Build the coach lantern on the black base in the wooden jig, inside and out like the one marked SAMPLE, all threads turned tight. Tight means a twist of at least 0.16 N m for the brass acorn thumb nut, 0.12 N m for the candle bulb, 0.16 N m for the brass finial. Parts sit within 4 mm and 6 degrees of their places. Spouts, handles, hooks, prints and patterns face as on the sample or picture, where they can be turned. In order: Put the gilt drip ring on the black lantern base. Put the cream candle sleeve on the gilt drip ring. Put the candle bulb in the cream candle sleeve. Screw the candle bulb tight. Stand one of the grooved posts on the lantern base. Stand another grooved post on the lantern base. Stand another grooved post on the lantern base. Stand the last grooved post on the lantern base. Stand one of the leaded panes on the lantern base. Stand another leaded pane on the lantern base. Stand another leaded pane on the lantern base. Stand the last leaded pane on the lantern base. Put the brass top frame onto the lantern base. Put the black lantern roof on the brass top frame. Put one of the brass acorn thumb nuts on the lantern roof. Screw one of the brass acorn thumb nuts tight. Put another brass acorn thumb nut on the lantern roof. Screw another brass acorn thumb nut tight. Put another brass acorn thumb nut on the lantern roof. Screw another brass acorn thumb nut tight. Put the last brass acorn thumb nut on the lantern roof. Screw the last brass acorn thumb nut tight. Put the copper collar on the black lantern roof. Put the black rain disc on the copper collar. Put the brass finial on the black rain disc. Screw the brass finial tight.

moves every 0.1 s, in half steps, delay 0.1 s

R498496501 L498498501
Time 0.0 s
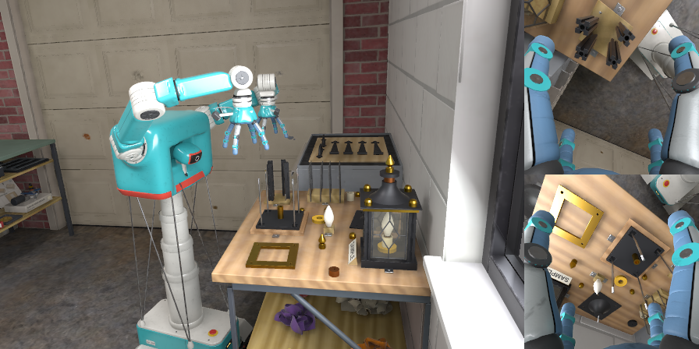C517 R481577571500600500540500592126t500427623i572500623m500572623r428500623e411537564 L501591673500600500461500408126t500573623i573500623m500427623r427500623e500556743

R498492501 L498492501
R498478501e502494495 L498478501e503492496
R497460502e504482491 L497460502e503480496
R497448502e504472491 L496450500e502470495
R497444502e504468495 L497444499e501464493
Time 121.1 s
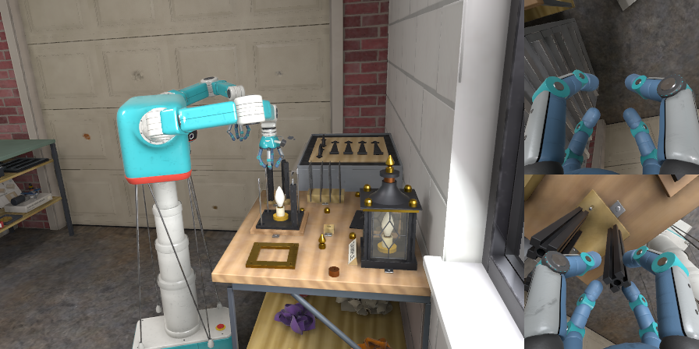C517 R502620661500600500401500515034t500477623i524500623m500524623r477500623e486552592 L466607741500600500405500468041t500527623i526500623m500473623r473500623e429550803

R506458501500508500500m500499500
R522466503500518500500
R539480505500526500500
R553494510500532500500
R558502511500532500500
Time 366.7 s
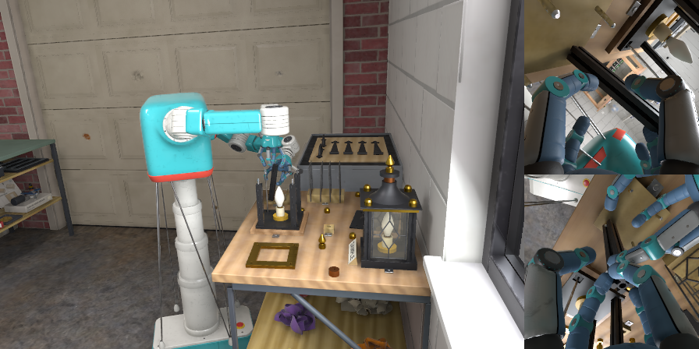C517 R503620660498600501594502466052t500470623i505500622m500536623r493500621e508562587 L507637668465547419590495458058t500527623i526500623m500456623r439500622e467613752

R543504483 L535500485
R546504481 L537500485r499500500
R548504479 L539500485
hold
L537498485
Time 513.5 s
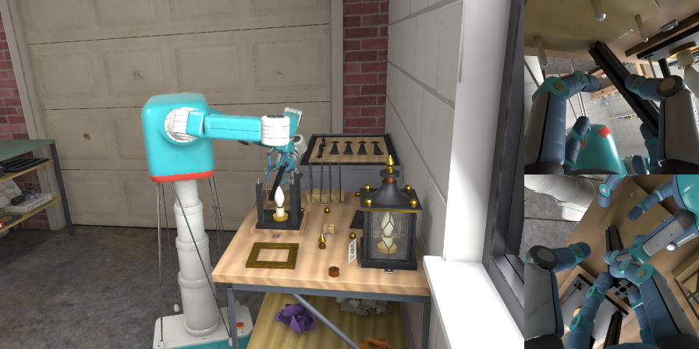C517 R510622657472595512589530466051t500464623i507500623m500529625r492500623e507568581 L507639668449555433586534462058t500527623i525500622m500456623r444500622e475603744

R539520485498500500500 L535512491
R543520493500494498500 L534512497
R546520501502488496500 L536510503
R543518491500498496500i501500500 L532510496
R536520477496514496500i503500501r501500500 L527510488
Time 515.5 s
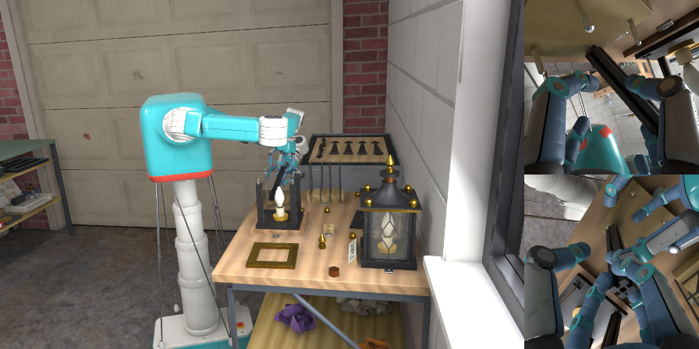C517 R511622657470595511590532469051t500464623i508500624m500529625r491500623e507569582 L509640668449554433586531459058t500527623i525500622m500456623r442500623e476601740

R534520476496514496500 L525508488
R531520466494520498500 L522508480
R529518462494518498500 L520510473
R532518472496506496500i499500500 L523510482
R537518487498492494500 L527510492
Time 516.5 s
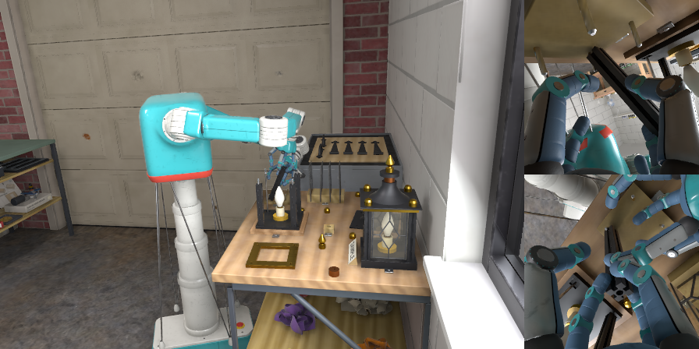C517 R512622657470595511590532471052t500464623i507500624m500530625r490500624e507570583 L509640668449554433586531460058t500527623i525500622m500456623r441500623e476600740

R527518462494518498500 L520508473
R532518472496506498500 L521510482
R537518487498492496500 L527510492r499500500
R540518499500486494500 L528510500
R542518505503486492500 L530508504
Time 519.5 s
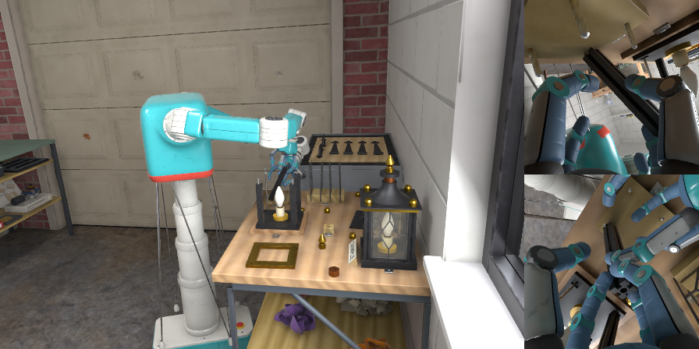C517 R513623656470595512590532469052t500464623i507500624m500530625r493500623e507570582 L510640667449553433586532460058t500527623i525500622m500456623r441500623e476600739

R527516482496512496500 L519508489
R522516470494520498500 L515508481r501500500
R521516465494520498500 L514508477
R526514478496506496500 L517510483
R529516490498492496500 L519510493
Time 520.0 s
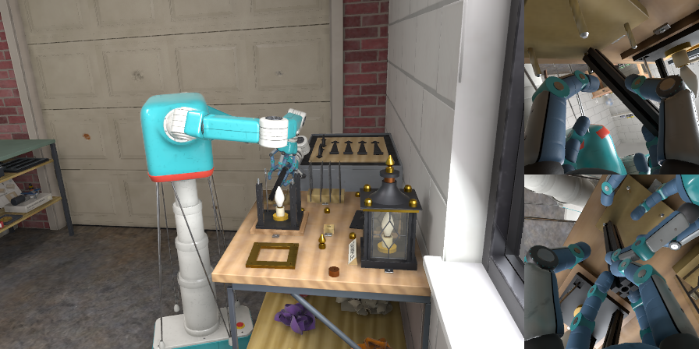C517 R513623655471595512587532462052t500464623i508500624m500530625r495500622e506570580 L510640667449553432586532460058t500527623i525500622m500456623r441500622e476600739

R531516492500492496500 L520510496
hold
hold
hold
R529516488500502504500 L516506495515492515500
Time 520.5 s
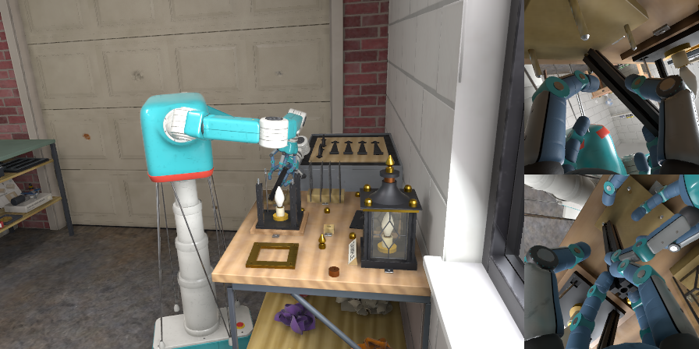C517 R513623656471595512589531467052t500464623i507500624m500530625r494500622e506570581 L510640667449554433586532461058t500527623i525500622m500456623r440500622e477600739

R531518488503500510500 L518506497520494524500
R534518497506494506500 L522506504517494519500
R536518503506490498500 L524508506
R530518496500498496500 L522510500
R527518482494512498500e497496488 L519510489
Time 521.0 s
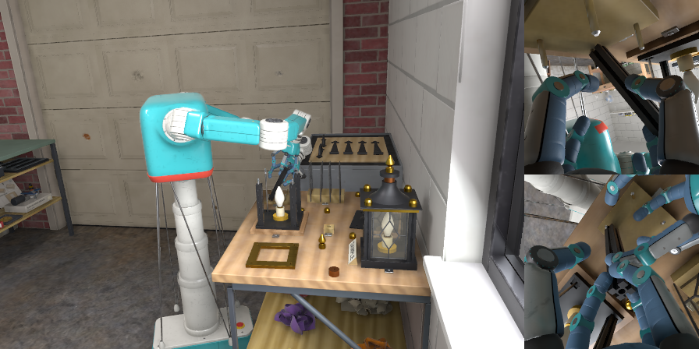C517 R514623656464592514588538472052t500464623i505500623m500530625r492500623e507572583 L510640668444553436583541462058t500527623i525500622m500456623r439500622e478596733

R522518470492520499500i502500501e494490475 L515510481
R521518465494518500500e492496473 L514510477r501500500
R524518476496504498500 L517510485
R531518490500492496500 L521510494
R534518501502486494500 L524510502r499500500
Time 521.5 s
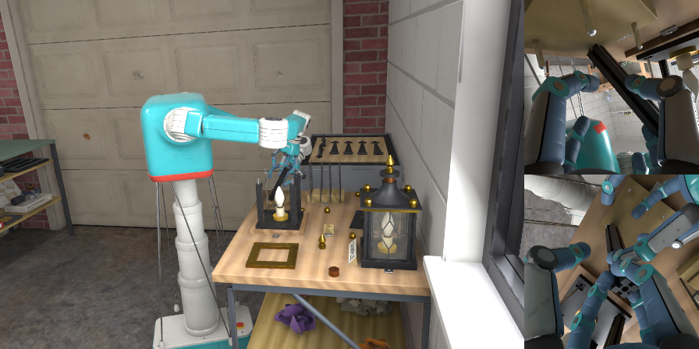C517 R514623655465592515585538464052t500464623i508500624m500529625r495500622e506570580 L510640668444552436583541461058t500527623i525500622m500456623r441500623e478596733

R536518505504486494500 L526510506
R533518494500498496500 L522510498
R527518482494512498500 L519510489
R522520472492520497500 L515510481
R521518465492518499500 L514510477
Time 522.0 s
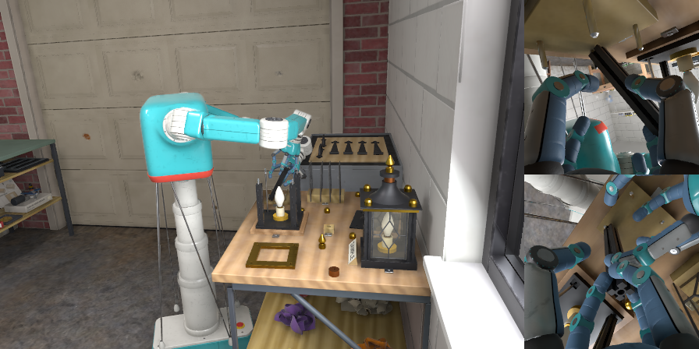C517 R514623656465593514587538469052t500464623i505500623m500530625r493500623e506571582 L510640668444553436583541461058t500527623i525500622m500456623r439500623e478596732

R526518476496506498500 L517510485
R531518490500492496500 L521512494
R534518501504484494500 L524512502
R536518505504486494500 L526510506
R533518494498500496500 L522510498
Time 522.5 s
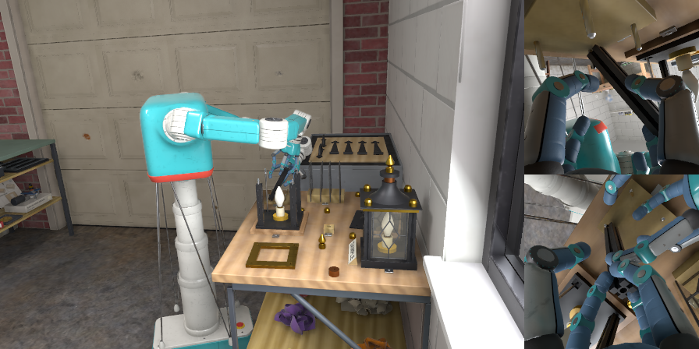C517 R514623655465592514588538470052t500464623i506500624m500529625r493500623e506571582 L510640668444553436583541461058t500527623i525500622m500456623r439500623e478595732

R527520482494512498500 L519510489
R524520472492518497500 L515510481
R521518465494518500500i501500501 L514510477
R526518476496506498500 L517510485
R531520490500492496500 L521512494
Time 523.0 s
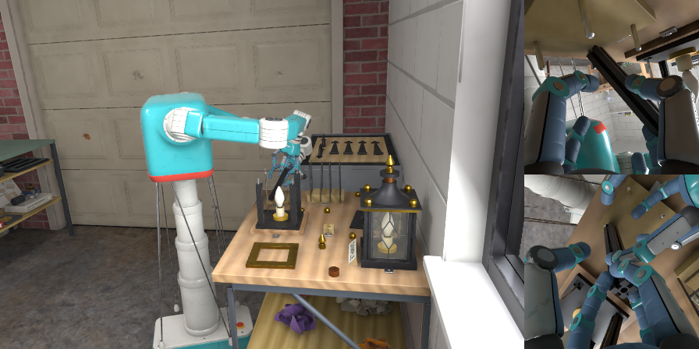C517 R514623655465593515585538464052t500464623i508500624m500529625r495500622e506571580 L510640667444553436583541461058t500527623i525500622m500456623r440500623e478595731

R534520501502484494500 L524512502
R536518505502486494500 L526510506
R533518494500500496500 L522510500
R515512485496512498500 L509506489
R508510475492520497500 L503504482
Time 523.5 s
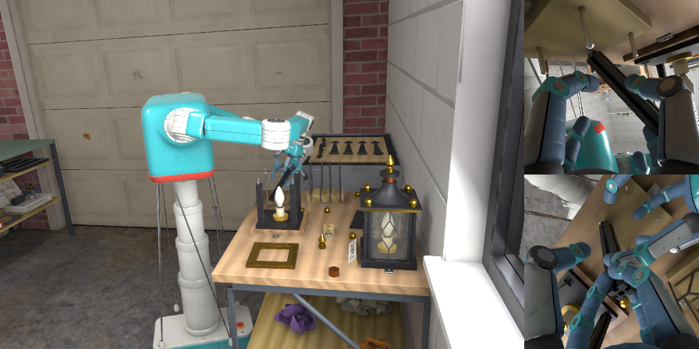C517 R517625655465592514588538472052t500464623i504500623m500530625r493500623e507572583 L512641668444553436583542463058t500527623i525500622m500456623r438500622e478594730

R508510469492518501500r499500501 L504504478
R511512481496504500500i498500499 L507506488
R516512495500492496500 L510508497
R516512497500492496500 L510506497
hold
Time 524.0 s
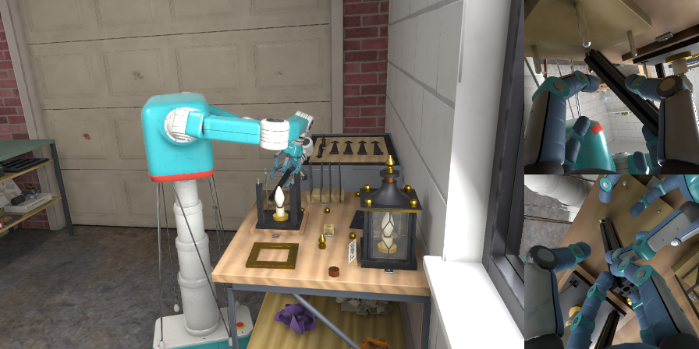C517 R516625654466593514586537466053t500464623i507500624m500530625r493500623e506571580 L512641667444553436583543463058t500527623i525500622m500456623r440500622e478594729

hold
Ri499500500
Rm500494499 L508504497506494504500
R506502496m500498500 L502500500507494511500
R500496498t500499500i501500500m500501500r499500500 L494496504511496515500
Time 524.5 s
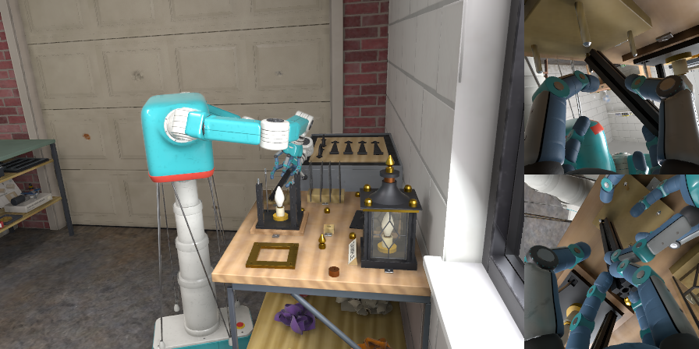C517 R517625654466593514587537467053t500464623i506500624m500530625r493500623e506571581 L512641667444553436583543464058t500527623i525500622m500456623r440500623e478594729

R500496500i502500500m500501500r498500500 L489490507511496517500
R500496500t500501500 L483488511509496515500
Rt500504500 L473488516506498506500e486534551
R502498498500500500500t500506500 L462490519500500496500e479546573
R504502498502500504500t500507500 L458490523497498490500
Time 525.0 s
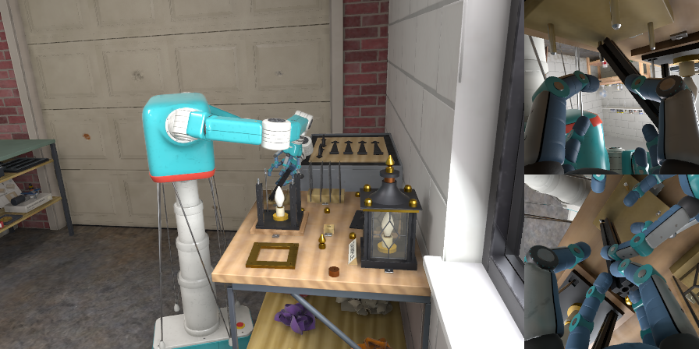C517 R516624654466593514587536467053t500465623i508500624m500532626r492500623e506571581 L508639670440551438578553468058t500527623i525500622m500456623r439500623e477598737

R508504497504502506500t500507500 L456492525495500490500
R510508495503502508500 L456492523495500490500
R515510493503502508500i502500500 L458492521495500488500
R517514493503502508500 L458492523495500488500
R521516492503504508500 L462492521495502490500
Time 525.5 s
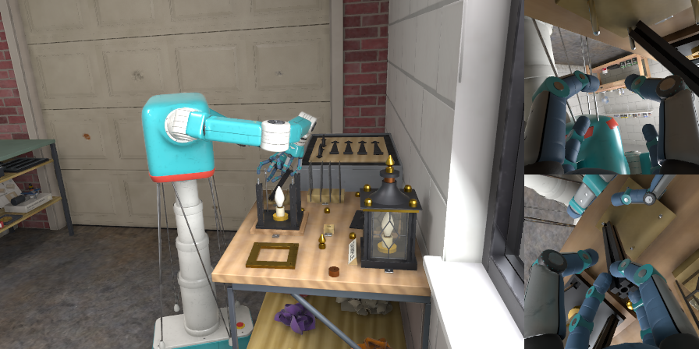C517 R517624654460590517584543468045t500474623i507500623m500532625r491500623e506573581 L497637676446555436584543467058t500527623i525500622m500456623r439500623e470608757

Rr499500501 L477494512496502494500
R519514491i503500502 L494498504498500498500
hold
hold
Ri504500502
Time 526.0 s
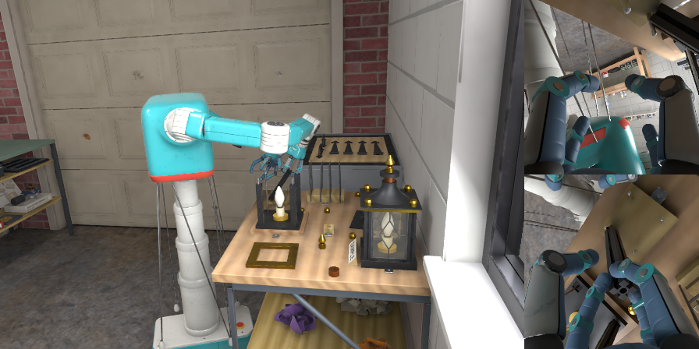C517 R517625654456588519582548468044t500474623i507500623m500532625r491500623e506574582 L491636679449556434586537465058t500527623i525500622m500456623r439500623e465611764

hold
L506500498
Ri505500503r498500501 L510502497
L512502497
hold
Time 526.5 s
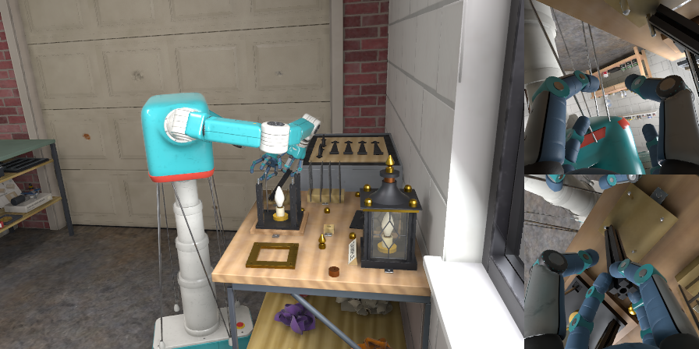C517 R517625654456588519582548468044t500474623i507500623m500532625r491500623e506574582 L491636679449556434586537465058t500527623i525500622m500456623r439500623e466611763

Ri506500503
hold
Ri507500503
hold
Ri508500503
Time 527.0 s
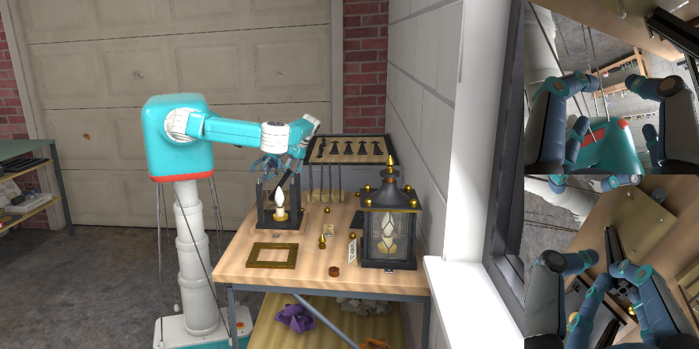C517 R517625654456588519582548468044t500474623i506500623m500532625r491500623e506574582 L492636679449556434586537465058t500527623i525500622m500456623r439500623e466611763

hold
hold
Ri508500503
Ri509500503
Ri509500504
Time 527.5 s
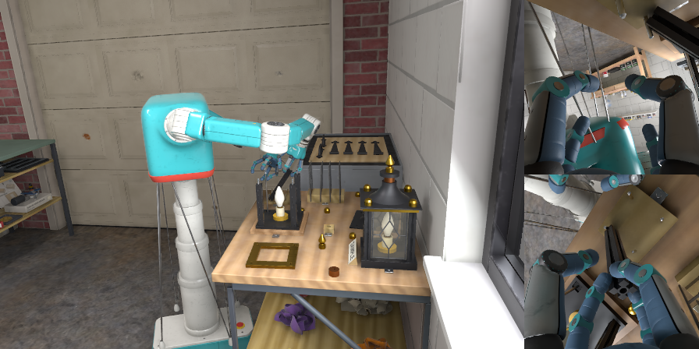C517 R517625654456588519582548468044t500474623i507500623m500532625r491500623e506574582 L492636679449556434586537465058t500527623i525500622m500456623r439500623e466611763

hold
Ri509500504
hold
hold
Ri510500504
Rr497500502
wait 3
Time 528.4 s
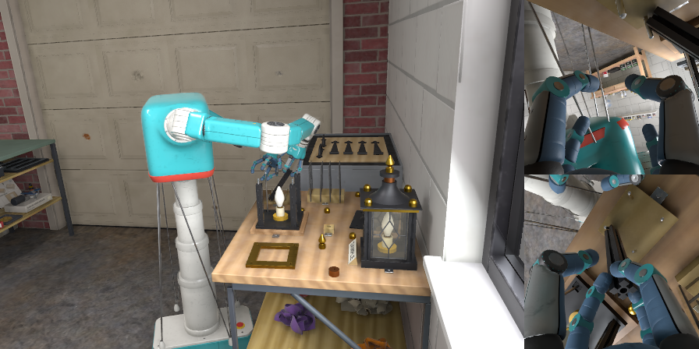C517 R517625654456588519582548468044t500474623i508500623m500532625r492500623e506574582 L492636679449556434586537465058t500527623i525500622m500456623r439500623e466611763

Ri510500505
Ri511500505
hold
Ri511500504r496500502
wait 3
Ri512500504
hold
hold
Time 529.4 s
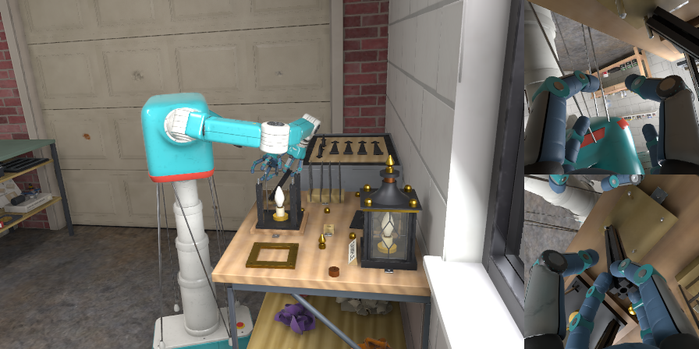C517 R517625654456588519582548468044t500474623i508500624m500532625r492500623e506574582 L492636679449556434586537465058t500527623i525500622m500456623r439500623e466611763

R515512493r495500502
R508506495498500496500
R504500496
R498496498496498496500
R496494500r495500502
Ri497500499
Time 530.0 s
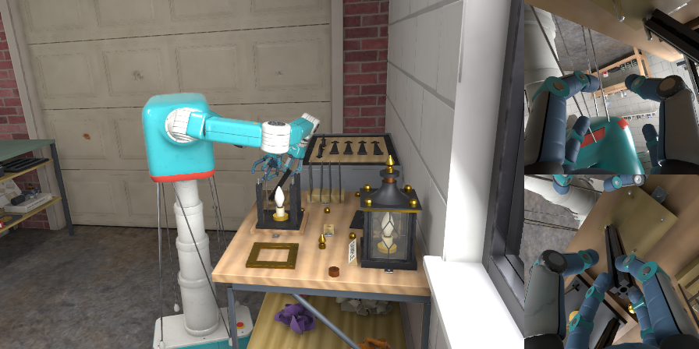C517 R517624654457588518583547468044t500474623i516500627m500532625r491500624e506573581 L492636679449556434586538465058t500527623i525500622m500456623r439500623e466611763

R498496498500500498500i492500497
Ri491500497r501500499
Ri493500497r503500498
Ri494500497
Ri495500497
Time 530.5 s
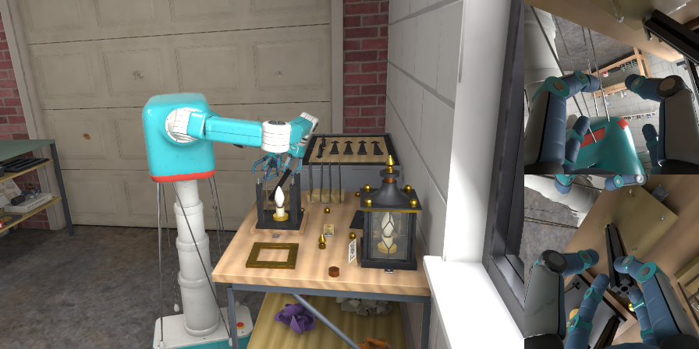C517 R517624654458589517583545468044t500474623i512500625m500532625r488500624e506573581 L493636679449556434586538465058t500527623i525500622m500456623r439500623e466611763

Ri508500501m500506498r493500500
Ri507500500
Ri507500500r493500500
Ri507500499r493500499
Ri508500500r492500500
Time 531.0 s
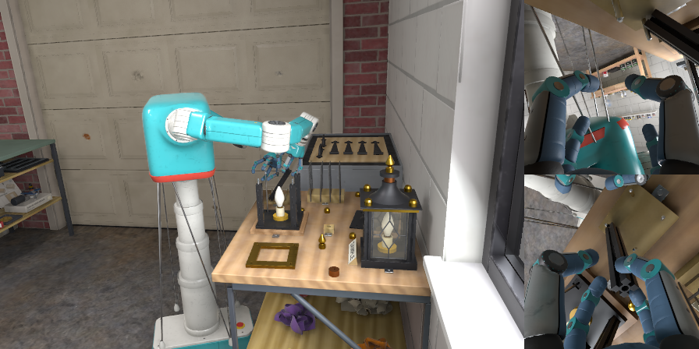C517 R517624654458589517583545468049t500474623i515500624m500537624r483500624e506573581 L493636679449556434586538465058t500527623i525500622m500456623r439500623e466611763

Ri511500502r493500500
R498498500i507500501
Ri503500500
hold
Ri500500499
